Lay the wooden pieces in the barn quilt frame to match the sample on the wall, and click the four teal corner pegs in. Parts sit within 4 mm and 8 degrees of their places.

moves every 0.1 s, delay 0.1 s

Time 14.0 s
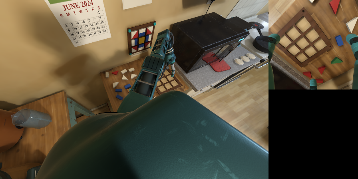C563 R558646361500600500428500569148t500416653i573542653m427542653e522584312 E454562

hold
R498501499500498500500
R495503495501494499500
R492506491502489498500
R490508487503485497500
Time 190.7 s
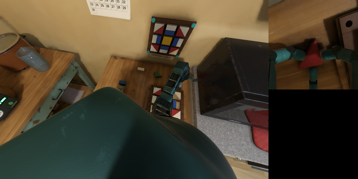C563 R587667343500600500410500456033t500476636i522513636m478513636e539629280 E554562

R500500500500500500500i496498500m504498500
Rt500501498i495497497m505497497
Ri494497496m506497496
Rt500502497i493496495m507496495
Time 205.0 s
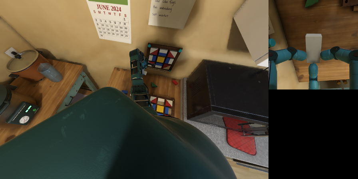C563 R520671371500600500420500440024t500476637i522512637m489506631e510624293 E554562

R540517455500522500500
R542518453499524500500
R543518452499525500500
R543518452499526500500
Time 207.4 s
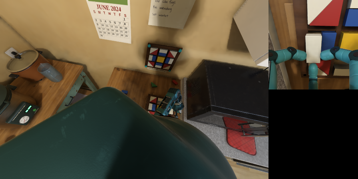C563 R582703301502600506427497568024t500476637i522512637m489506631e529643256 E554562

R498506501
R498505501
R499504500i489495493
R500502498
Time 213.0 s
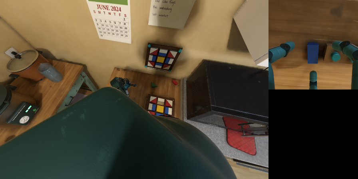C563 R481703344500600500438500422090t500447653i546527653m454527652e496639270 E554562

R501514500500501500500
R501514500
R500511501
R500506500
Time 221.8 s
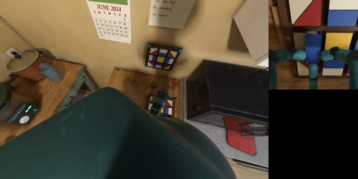C563 R558701316500600500431500427025t500475637i520512638m488507633e517648243 E554562

R501507498502498505500i491494494m499500500
R501508500i492494494
R500507501i492494494
R500506502i492494494
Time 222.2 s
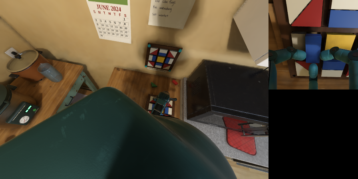C563 R557704315494600502433497426025t500475637i521512638m487507633e517648243 E554562

R500504502i491493494
R500504501i491493494m501500500
R501503500i490493493
R502502499i490493493
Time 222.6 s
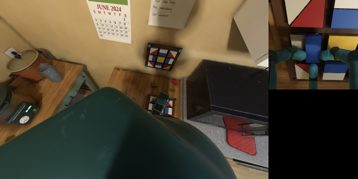C563 R558706316494600502433497426025t500475637i521512637m487507633e517647244 E554562

R501502500499500497500t500508496i491493494
R500504500499500495500i491493494
R499503500499500496500t500507496i491493494
Ri491493494
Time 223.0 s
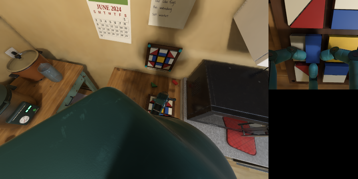C563 R558707315498600501433500426025t500475637i521512637m488507633e517648243 E554562

Ri491493494m499500500
Ri491493494
Rt500505497i493495496
Rt500502499i498498499
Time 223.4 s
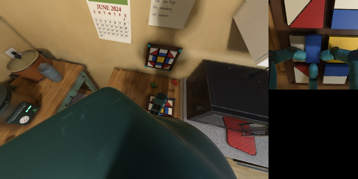C563 R558707315499600501433500426026t500475637i521512637m487507633e517648243 E554562

Rt500499500i501500500
Rt500498500i501501500m499500500
Rt500497500i502501500m498501500
Rt500497500i503502500m497501500
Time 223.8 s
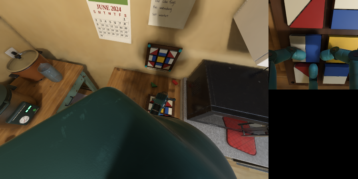C563 R558707315499600501433500426028t500473637i522512638m487508633e516648243 E554562

Rt500494500i505503500m493504501
Ri504502499m491505502
Rt500496500i502501499m491505503
Rt500499499
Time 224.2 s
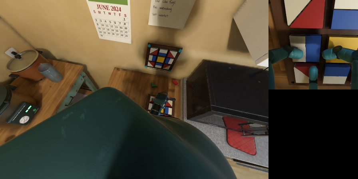C563 R558707315499600501433500426041t500468637i526515637m478512635e517648243 E554562

Rt500501500
Rt500503500m498501501
hold
hold
R499494500t500503500i496498500m503498501
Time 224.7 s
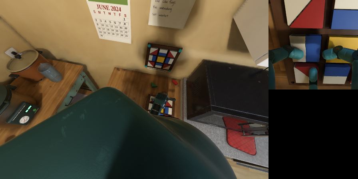C563 R558707315499600501433500426042t500470637i526515637m475514636e516648243 E554562

R495487500t500503499i497498499m502499499
R483485500t500508497i490494495m509495495
R470488501500501499500t500501499i498499499m502499499
R458491501500502499500t500505497i492496496m508495496
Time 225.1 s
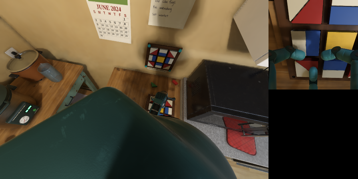C563 R551701316499600501432500426028t500476635i519511634m481511634e514648241 E554562

R449493501499502500500t500498502i503502503m497502503
R443495502t500499502
R441497502
R440499502m498501501
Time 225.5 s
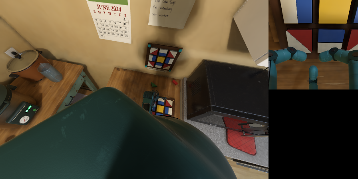C563 R532699316500600501431500427032t500475636i521512636m479512636e512648238 E554562

R439500502
R439501502
R439501503
R439503502
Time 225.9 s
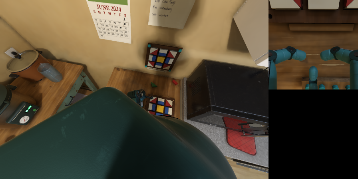C563 R506699317500600501431501428034t500475637i522512637m478513636e509648241 E554562

R440503502
R444505502499501500500
R451505502499502500500
R462506501
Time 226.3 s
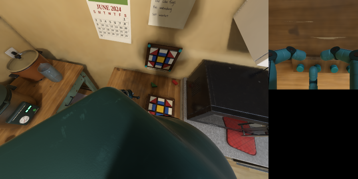C563 R482701318501600500430501428034t500475637i522512637m478513636e502646249 E554562

R474507501500501501500
R487505500
hold
hold
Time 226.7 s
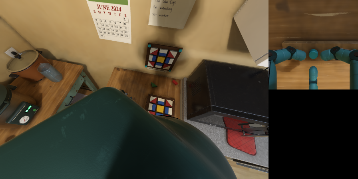C563 R473703318501600500429501429034t500475637i522512637m478513636e498645252 E554562

hold
R500507500
R500514500
R500514500
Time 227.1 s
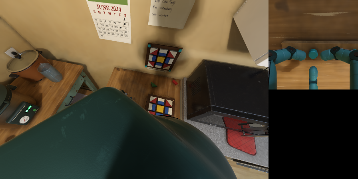C563 R473705318500600500429500429034t500475637i522512637m478513636e498645252 E554562

R500509501
hold
R500501500
hold
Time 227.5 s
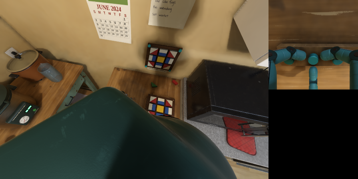C563 R472708318500600500429500429034t500475637i522512637m478513636e498645252 E554562

hold
Rt500507500i495497500m505497500
Rt500512500i490494500m510494500
Rt500503499i497498498m503498499
Rt500506495i490494493m509495493
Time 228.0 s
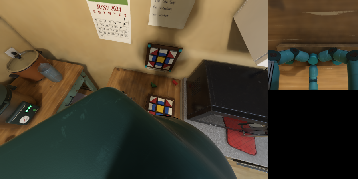C563 R472708318500600500429500429020t500482636i516509636m484509636e498645252 E554562

Rt500501498i495497497m505497497
Rt500505498i491495496m509495496
hold
Rt500505497i492495495m508495495
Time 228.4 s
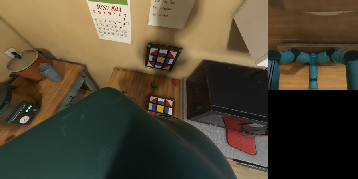C563 R472708318500600500429500429016t500483635i514508636m485508635e498645252 E554562

Ri491495494m509495494
Rt500506496i490494493m510494493
hold
R500497500t500507495i489494492m511494492
R500489500i488493492m512493492
R507482497500502500500t500508495i488493491m512493491
R519480491500506500500i487492491m513492491
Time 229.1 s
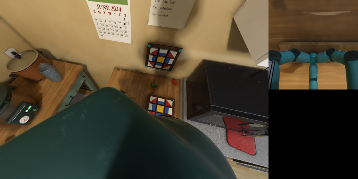C563 R473704318500600500429500430016t500483635i514508636m485508636e499645251 E554562

R533482484500510500500t500509494i486492489m514492490
R545485478500514500500
R554489474499519500500t500510493i485491488m515491488
R559491471499522500500
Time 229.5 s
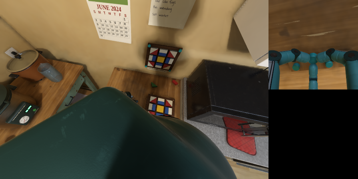C563 R491697310499600500416500445016t500483636i514508636m486508636e507648242 E554562

R560494471500525499500i484491487m516491487
R561496471500528499500t500511492i483490486m517490486
R561497471499530499500
R561498471499532499500t500512492i482490485
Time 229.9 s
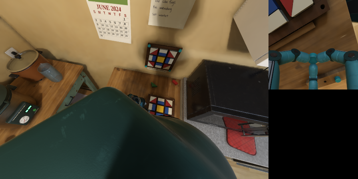C563 R516695297499600500402499481016t500483636i514508636m486508636e512648230 E554562

R562499471500535499500t500512491i481489484m518489484
R562500470500536499500
R562501471499536499500t500513490i480489482m519489483
R562503471499537499500
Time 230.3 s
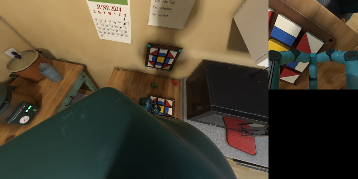C563 R541695285498600501405498531016t500483636i514508636m485508636e510648227 E554562

R562505471499536498500t500514490m520488483
R563506471499534498500
R560507473499530499500
R555509475499526499500
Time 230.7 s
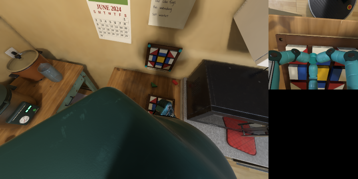C563 R566697273499600501431498572016t500483636i514508636m486508636e513648235 E554562

R544511479499519499500
R532514485499513498500
R519512492499507498500
R508506497499503499500
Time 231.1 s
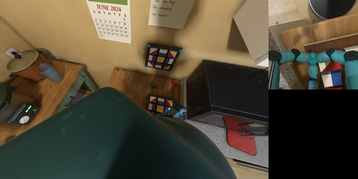C563 R580702266499600501447499585016t500483636i514508636m486508636e519648240 E554562

hold
hold
hold
R500501500
R499503500
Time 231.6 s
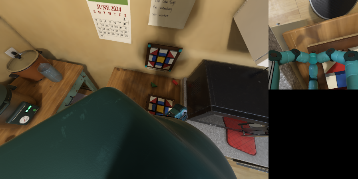C563 R581703266500600500448500585016t500483636i514508636m486508636e520648240 E554562

R499505501
R499506501
R500506500
R500506500
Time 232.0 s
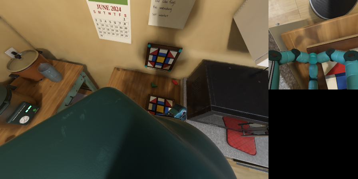C563 R580705266500600500448500585016t500483636i514508636m486508636e520648240 E554562

R500505500
hold
hold
R499502500
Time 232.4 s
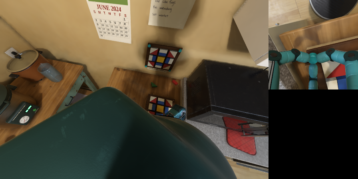C563 R580706266500600500448500585016t500483636i514508636m486508636e520648240 E554562

hold
R500502500
R500503500
R501504500
R501505500
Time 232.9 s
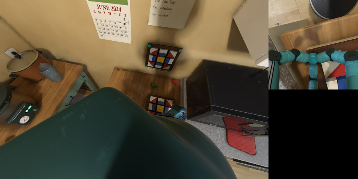C563 R581706266500600500447500585016t500483636i514508636m486508636e520648240 E554562

R500506500
R500508500
R500510500
R500509500
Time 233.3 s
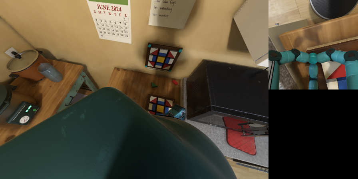C563 R581708266500600500448500585016t500483636i514508635m486508636e520648240 E554562

hold
hold
R500504500t500508495i489494493m511494493
R500501500500500500500t500500501i499500500m501500500
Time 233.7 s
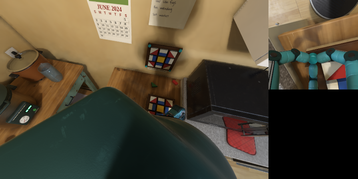C563 R581708266501600500448500585016t500483636i514508635m486508636e520648240 E554562

R501500500t500499500i501500500m499500500
R500500500t500498500i501501500m498501500
R498494501500499500500t500497500i502501500
R494487502500498500500t500496500i503502500m497502500
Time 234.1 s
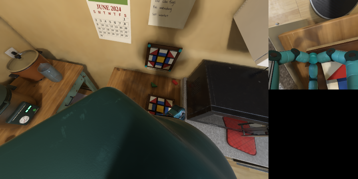C563 R580707266501600500447500585019t500482636i515509636m485509636e519648239 E554562

R483485504500495500500t500494500i506504500m494503500
R469488507500491500500t500495500
R456491511500487500500i504502501
R447493513500483501500i502501501m498501501
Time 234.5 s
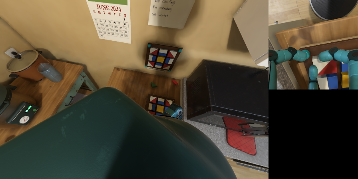C563 R571702268501600500440500580031t500476636i520512636m480512636e512648234 E554562

R441495514500478501500
R439497515500474501500
R437498515500470501500
R437499515500467501500
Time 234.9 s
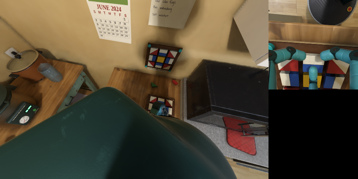C563 R547699274501600500417501556033t500475636i521512636m478512637e508647221 E554562

R437499515500464501500
R437500516500462502500
R437501516500462502500
R437501516500463502500
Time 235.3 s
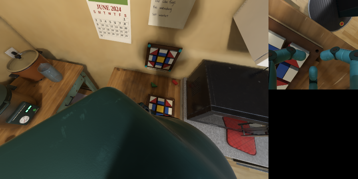C563 R521699281502600500400502507033t500475636i521512636m478512637e516647218 E554562

R437502516500464502500
R436503516500466502500
R436503517500470502500
R436503516500473502500
